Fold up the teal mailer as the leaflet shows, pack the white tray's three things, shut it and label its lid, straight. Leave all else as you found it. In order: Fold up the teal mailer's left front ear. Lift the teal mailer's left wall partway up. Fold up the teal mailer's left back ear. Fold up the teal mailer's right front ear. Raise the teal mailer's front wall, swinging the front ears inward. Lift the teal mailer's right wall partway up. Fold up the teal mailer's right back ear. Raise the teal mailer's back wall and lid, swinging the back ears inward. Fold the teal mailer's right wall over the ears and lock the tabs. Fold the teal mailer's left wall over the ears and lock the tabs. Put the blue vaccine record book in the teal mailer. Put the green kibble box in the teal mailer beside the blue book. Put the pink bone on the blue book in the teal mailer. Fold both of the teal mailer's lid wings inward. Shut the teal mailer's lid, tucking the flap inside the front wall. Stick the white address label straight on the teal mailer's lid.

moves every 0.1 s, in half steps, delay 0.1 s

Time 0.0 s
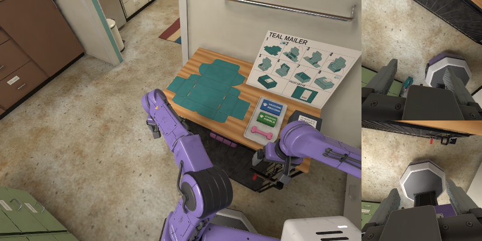C558 R571657296500600500598500479094e638604245 L470667339500600500598500479094e507597265

hold
R500494500 L500494500
R500480500e500482500 L500480500e500482500
R500462500e500464500 L500462500e500464500
R500448500e500448500 L500448500e500448500
R499448498e500446500 L500448500e500446500
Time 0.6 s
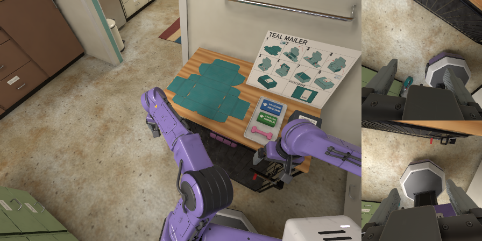C558 R571654296500600500598500479094e638601245 L470664339500600500598500479094e507594265

R500458500e501454502 L500458500e501454502
R500476500 L500476500e501472502
hold
hold
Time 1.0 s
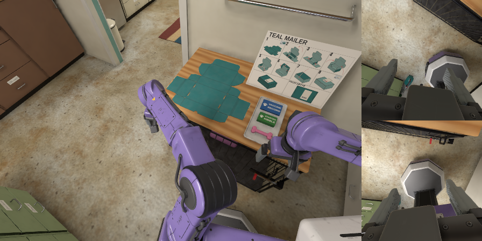C558 R571646296500600500598500479094e638593245 L470656339500600500598500479094e507586265

hold
hold
hold
R500500500 B500500505
B500500514
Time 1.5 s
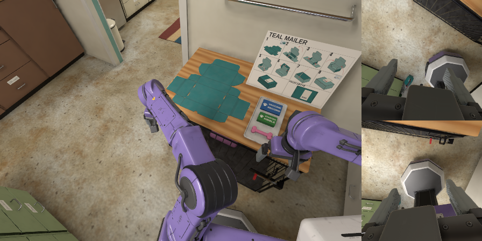C558 R571646296500600500598500479094e638593245 L470656339500600500598500479094e507586265

B500500526
L497500499 B500500538
R497500499 B500500548
L496500497 B500500558
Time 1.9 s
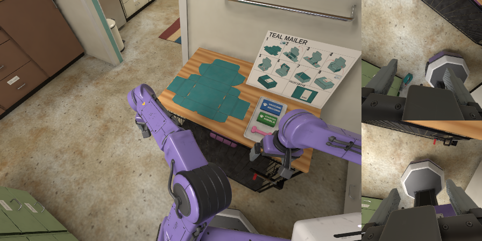C558 R564646298500600500599500487094e636593251 L461656333500600500599500487094e504586263

B500500566
R498500501 B500500573
B500500578
B500500582
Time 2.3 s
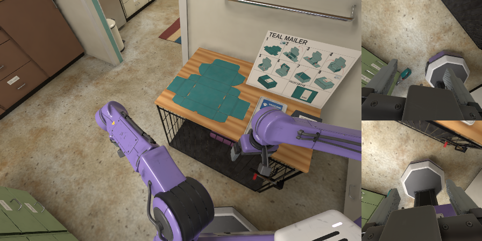C558 R547646301500600500600500506094e627593267 L439656316500600500600500506094e495586255

L499500498 B500500585
R499498498 B500500587
B500500586
B500500584
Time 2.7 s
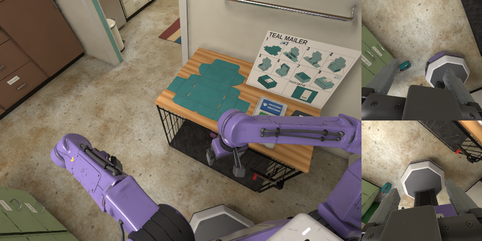C558 R526646299500600500596500529094e611593285 L417657288500600500596500529094e486586243

B500500580
B500500575
B500500568
B500500559
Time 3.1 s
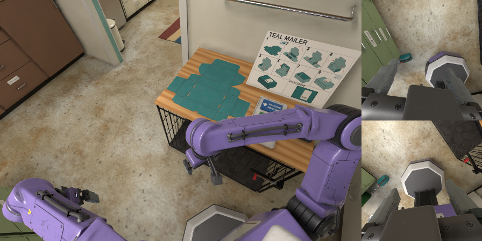C558 R507646294500600500587500549094e593593299 L403657259500600500587500549094e480586230

L501498502 B500500550
R503500501 B500500540
L502500504 B500500530
B500500518
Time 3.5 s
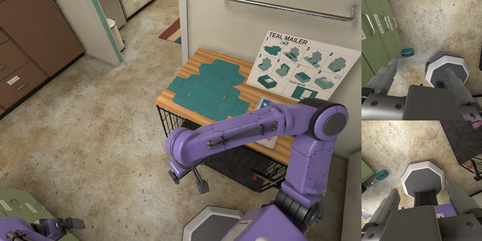C558 R496646288500600500580500561094e579593306 L398656240500600500580500561094e478586220

R501500502 B501500507
L501498502 B506500500
R501500502 B514500499
B524500499
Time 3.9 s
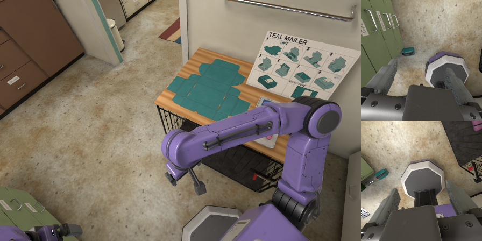C558 R494646288500600500578500562094e576593307 L397656238500600500578500562094e478586219

B533500500
L497502504 B542500500
L499502503 B549500500
B557500500
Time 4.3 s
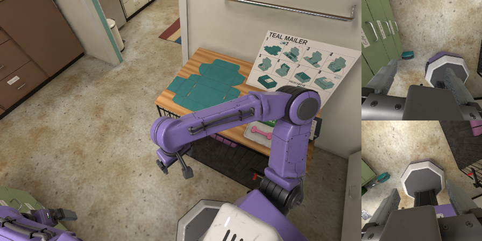C558 R485646299500600500578500562094e568593317 L388656249500600500578500562094e470586229

B563500501
B568500501
B571500501
B574500500
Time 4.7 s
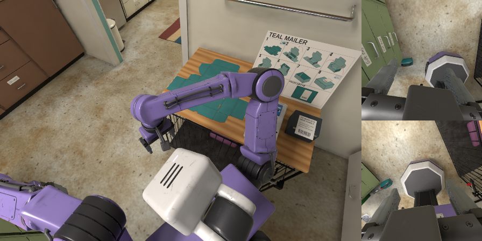C558 R469646319500600500578500562094e553593336 L372657269500600500578500562094e455586248

B576500500
B576500500
B575500501
B573500501
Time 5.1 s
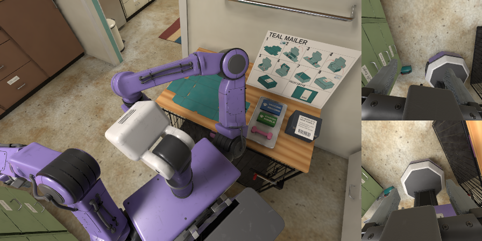C558 R450646343500600500578500562094e534593360 L353657293500600500578500562094e436586271

B570500501
B565500500
B560500500
B553500500
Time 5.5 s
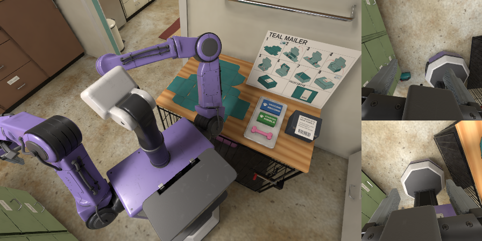C558 R433646365500600500578500563094e516593382 L336657315500600500578500562094e418586293

B546500500
B537500500
B528500500
B519500500
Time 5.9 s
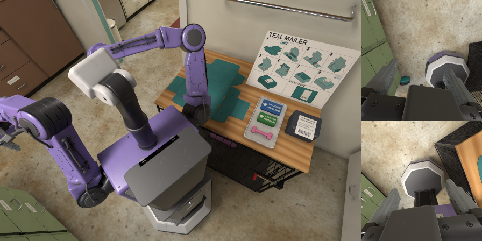C558 R422646378500600500578500563094e504593397 L325657328500600500578500562094e406586308

B510500500
B503500498
B500500491
B499500481
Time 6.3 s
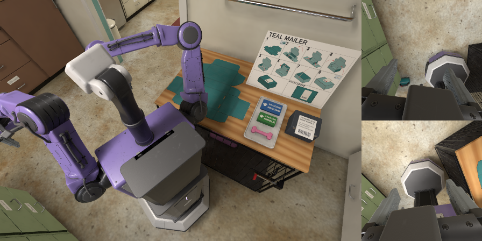C558 R420646381500600500578500562094e501593401 L323657331500600500578500562094e403586312

B500500471
R502500504 L500500504 B500500463
R503500501 B500500455
B500500447
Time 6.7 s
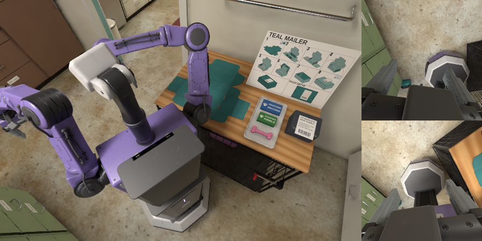C558 R426646385500600500583500556094e508593398 L325657344500600500583500556094e404586317

B500500439
B500500433
R501500502 L501500502 B500500427
B500500423
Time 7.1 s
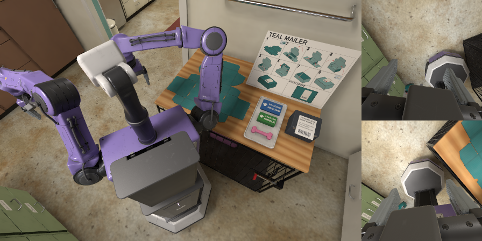C558 R441646391500600500591500540094e523593390 L334657368500600500591500540094e406586327

B500500418
L503500501 B500500415
R502500499 B500500412
B500500411
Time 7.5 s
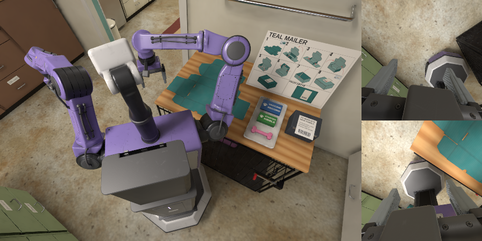C558 R461646395500600500598500518094e541593376 L352657396500600500598500518094e413586340

L500498500 B500500410
B500500410
B500500412
B500500414
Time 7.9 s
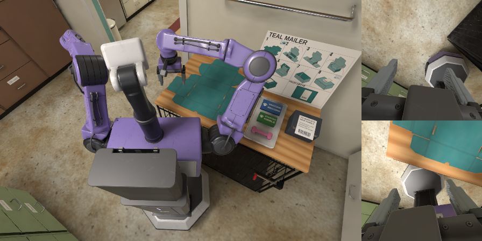C558 R484646393500600500600500493094e556593355 L379656422500600500600500493094e423586352

B500500418
B500500422
B500500428
B500500433
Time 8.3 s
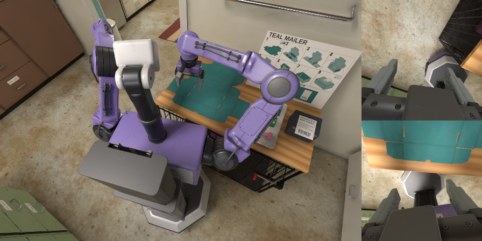C558 R503646387500600500596500471094e565593333 L407656439500600500596500471094e436586361

B500500440
L497500499 B500500447
R498498501 B500500455
B500500464
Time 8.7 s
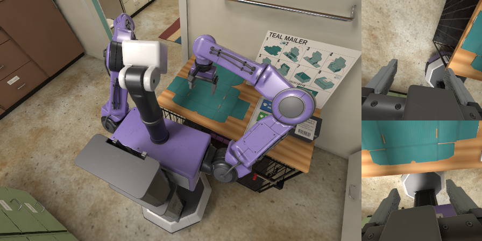C558 R516646380500600500590500456094e569593316 L430656447500600500590500456094e446586366

B500500473
R498500501 L497500499 B500500482
B500500490
L497500499
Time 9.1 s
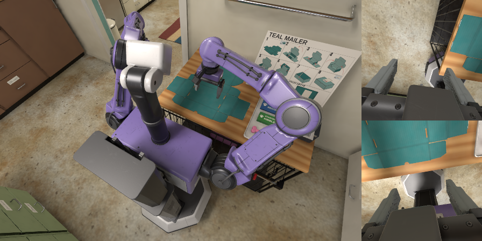C558 R521646376500600500586500450094e569593308 L440656449500600500586500450094e451586367

hold
hold
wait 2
L499504498498500501500
L500518491492496502500e490498507
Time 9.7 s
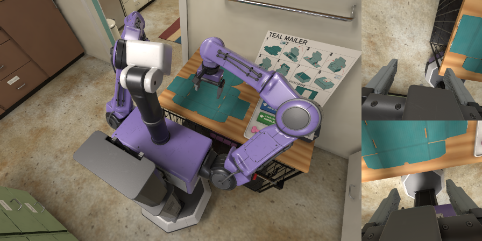C558 R521646376500600500586500449094e569593307 L440656449500600500586500449094e451586367

L502544477484494503500e477494516
L506570462474490506500e459492526
L511590444467490509500e442492537
L520598431464490513500e427494546
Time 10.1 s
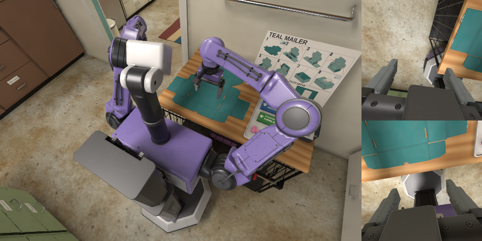C558 R521646376500600500586500449094e569593307 L440663446498600492588498452094e448585370

L533596420466496516500e413496551
L544584417473502517500e403502553
L558568421484508517500e395510553
L569548431499512512500e391518550
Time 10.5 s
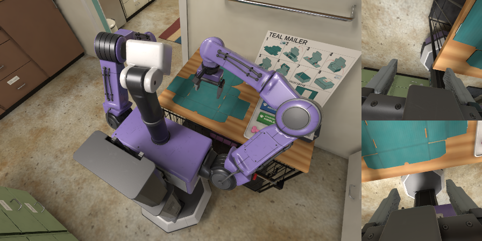C558 R521646376500600500586500449094e569593307 L445680432489595471590497456094e434584379

L578526445512512503500e391526546
L583502460523512493500e395530540
L585484474531508485500e401534534
L580470486534504479500e413536526
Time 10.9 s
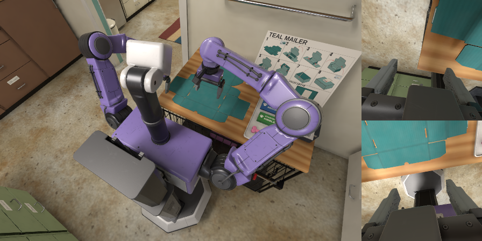C558 R521646376500600500586500449094e569593307 L458686421483595476586502450094e415588387

L571464495533500477500e427534519
L556464497527500478500e443530514
L539470499518498482500e462522509
L520484499510500489500e478512506
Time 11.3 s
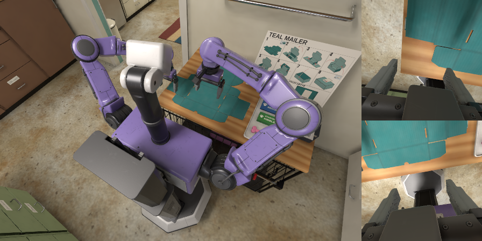C558 R521646376500600500586500449094e569593307 L471681419495600496586502448094e402594391

L507494501e492504502
Le498502501
hold
hold
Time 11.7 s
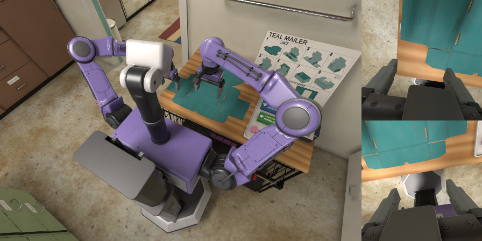C558 R521646376500600500586500449094e569593307 L474679419500600500586500449094e399596392

R503504505 L500504500500498500460
R516528539 L499534498500498500460
R532558576 L497568495501498502460
R543580604e505540580 L497594493499500503460e521518534
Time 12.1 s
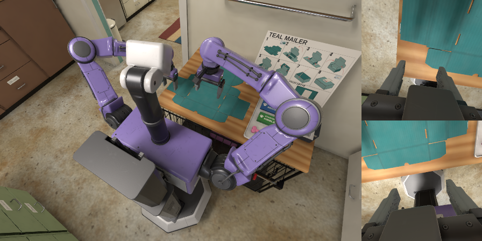C558 R522647378500600500586500449094e569593308 L474680419501600500586500449054e399596392

R545590612500500500497e506550586 L497594495498500501460
R543596604e505556584 L497564495500500500486
R540602596e502560579 L498530496
R535614583e503562570 L499506498
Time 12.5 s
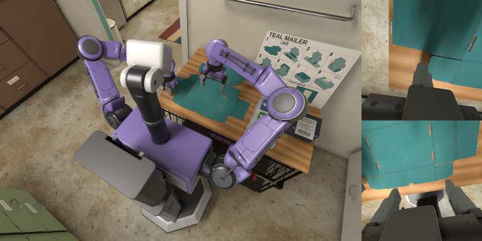C558 R530662396500600499586500449091e570601323 L473696418499600500586500449000e403599398

R529624570e504566563
R519634549502502499500e507564552
R511636528e510560540
R505608511
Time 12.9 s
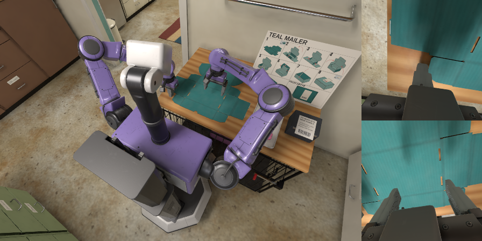C558 R536683409500600499586499449091e570613335 L473696418499600500586501449000e403599398

R501574502
R498542501503500501500
R499530498
R499522498
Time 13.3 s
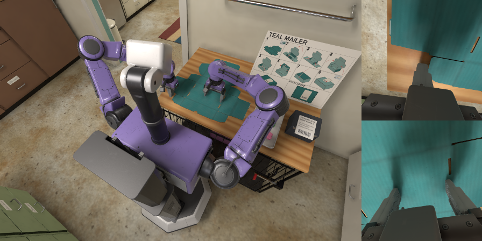C558 R536698411500600500586500449090e571619339 L473696418499600500586501449000e403599398

hold
hold
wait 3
L502502504
L503502505
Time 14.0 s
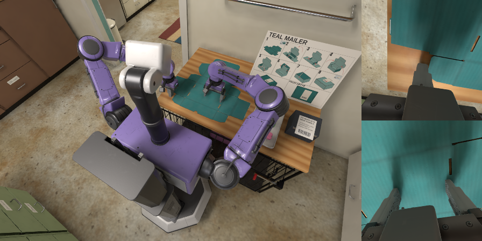C558 R536698411500600501586500449091e571619339 L473696418500600500586501449000e404599398

hold
hold
hold
L504514500
L506524499
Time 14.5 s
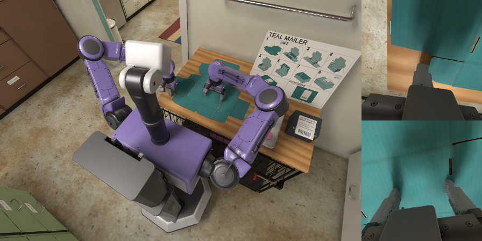C558 R536698411500600501586500449091e571619339 L473696418500600500586501449000e404599398

L507524497
L510512497
L510504497
L512502497
